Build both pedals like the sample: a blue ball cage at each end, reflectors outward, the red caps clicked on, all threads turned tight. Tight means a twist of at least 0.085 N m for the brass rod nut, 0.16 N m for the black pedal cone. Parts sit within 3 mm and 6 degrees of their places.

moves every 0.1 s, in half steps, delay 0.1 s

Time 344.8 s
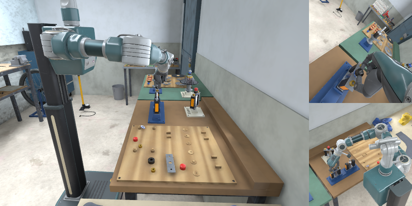C523 R505586503501600499490501599009t518530607i518563608m507545563r490543556l478542551e482520406

R499502498500558500500
R497502497498560501500e496450506
R497502497498562501500e497498495
R497502497500564500500e500548485
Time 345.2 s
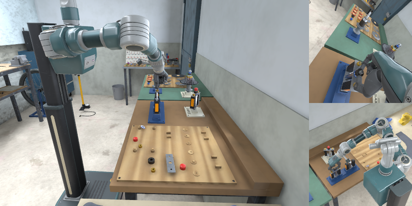C523 R505586502501600499530501595009t518530607i519563608m507545563r490543556l478542551e481506406

R497500497500566500500e501578484
R497500497500576500500
R495502498500594500500
R496500500499606498500
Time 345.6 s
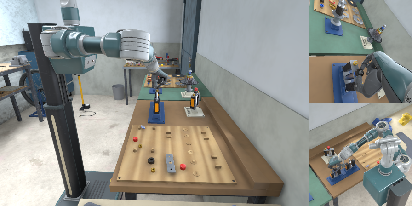C523 R504586502500600499571500571009t518530607i519563608m507545563r490543556l478542551e482518404

R494500501498612501500
R494500501498614501500e517526598
R495500503500616500500e512514607
R495500503499614498500
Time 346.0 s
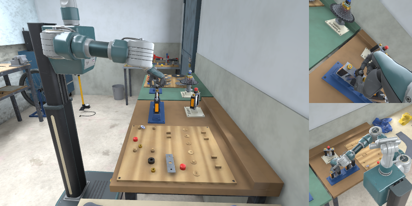C523 R504586501500600499600500501009t518530607i519562608m507545563r490543556l478542551e485525420

R495500504498614501500e496536597
R495500504498590501500
R495500504498548501500
hold
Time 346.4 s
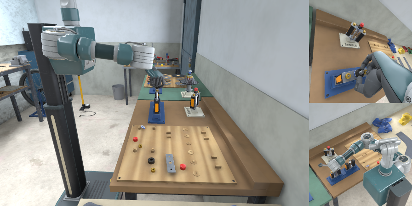C523 R503586502501600499573498432009t516530607i518562608m507545563r490543556l478542551e485531438

hold
R500500504501484502500t501505498i501493497
R503498505501464502500t500502499i500498499e505478478
R503498505500428500500t500499500i500501500
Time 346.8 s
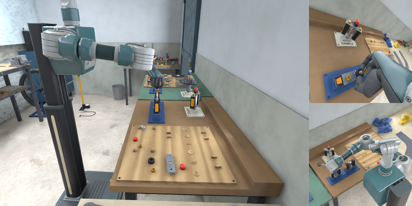C523 R503586502501600499571498430009t517530607i518563608m507545563r490543556l478542551e485531439

R502500504500400500500t499498500i500501500e506458422
R501500502500384500500t499497500i500502499
R500500500501382502500t499497500i500502499e493462395
R499498498501380502500t499497500i500503500
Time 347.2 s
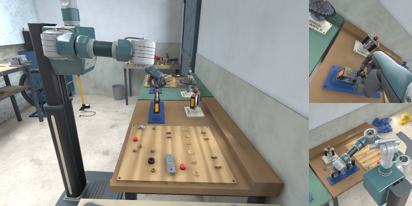C523 R504586503501600499599499485012t516527607i518564608m507545563r490543556l478542551e486524426

R498498501500382500500e482476403
R498498501502392499500t501500500i500502500m500499503r500498502l500499502
R497500503503404501500i499501500m500499506r500497504l501498503
R499498503501414502500m500500507r500498507l501498505
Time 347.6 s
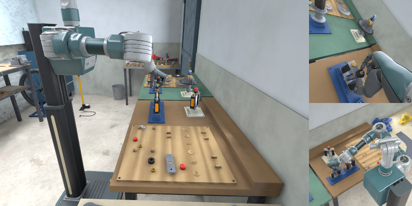C523 R504586502501600498578501562016t516525607i518567608m507545563r490543556l478541551e483518407

R500498504501424502500m500500506l501499503e496448495
R502498504503434501500t501501499m500500505r500499503
R502498504502438499500m500499504r500500502l500500502
R499500503502434499500r500500502
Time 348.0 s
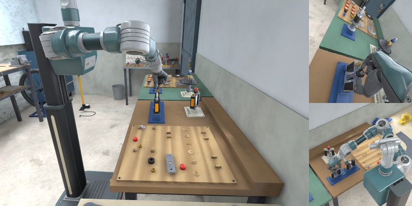C523 R504586503501600498533501594015t517526607i517568608m507544572r490540563l479539556e481510404

R499498503500428500500r500500502e499612498
R497500503500424500500r500500502l501500502e497636512
R496502502500414500500e499620545
R497500503500396500500
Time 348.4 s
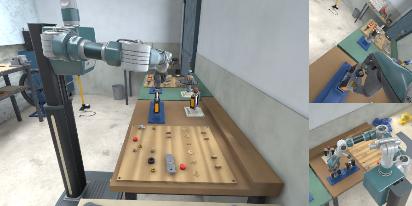C523 R504586503501600499485501599014t517526606i517568608m507543574r490540565l478539558e481529405

R495500504500410500500
R495500504500452500500
R498498501500486500500
hold
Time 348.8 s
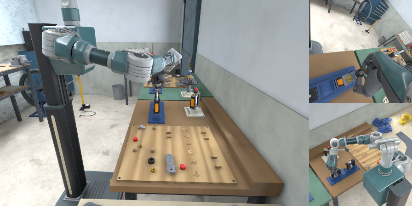C523 R504586504500600500434500575014t517526606i517568608m507543574r490540566l479539559e483537417

R498500501
R497502503497504499500t500505500i501495499
R497502503497508499500
R498500501499532498500i500495500
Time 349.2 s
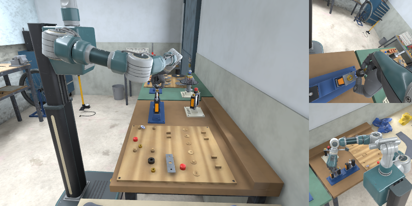C523 R504586503500600499434501575013t517527606i517567608m507543574r490540566l479539559e483537417

R500500500499572498500t500499500i500499500
R499500498499596498500t501503498i501496498m500500498r500500498l500500499e484482423
R497500499502596499500t501508497i502492496m500500497r500500497l500500497
R497500499502588499500t501509496i501491495m500500497r500500497
